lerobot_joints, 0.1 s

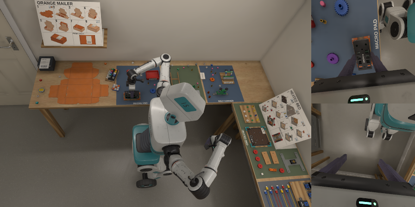R joints -11 136 45 120 -38 86 -128, 303 -217 1064, 0 0 -100, 0 100 0, 128. L joints 102 76 76 134 -94 -90 -31, -162 415 856, 1 0 -100, -2 -100 0, 57. Torso joints 275. Base. Camera -224 -586 2394, 14 50 -86, 99 -11 10
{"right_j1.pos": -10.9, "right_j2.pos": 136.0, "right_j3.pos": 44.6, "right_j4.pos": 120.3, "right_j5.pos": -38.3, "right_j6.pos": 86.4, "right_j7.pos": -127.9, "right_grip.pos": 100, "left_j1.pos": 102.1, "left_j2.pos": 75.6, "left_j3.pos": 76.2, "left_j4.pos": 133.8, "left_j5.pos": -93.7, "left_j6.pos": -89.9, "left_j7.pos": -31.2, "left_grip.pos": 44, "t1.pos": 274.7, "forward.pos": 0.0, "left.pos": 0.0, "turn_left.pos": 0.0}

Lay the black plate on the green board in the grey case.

{"right_j1.pos": -10.9, "right_j2.pos": 136.0, "right_j3.pos": 44.6, "right_j4.pos": 120.3, "right_j5.pos": -38.3, "right_j6.pos": 86.4, "right_j7.pos": -127.9, "right_grip.pos": 100, "left_j1.pos": 103.1, "left_j2.pos": 75.4, "left_j3.pos": 77.7, "left_j4.pos": 134.1, "left_j5.pos": -91.9, "left_j6.pos": -87.7, "left_j7.pos": -31.1, "left_grip.pos": 37, "t1.pos": 274.7, "forward.pos": 0.0, "left.pos": 0.0, "turn_left.pos": 0.0}
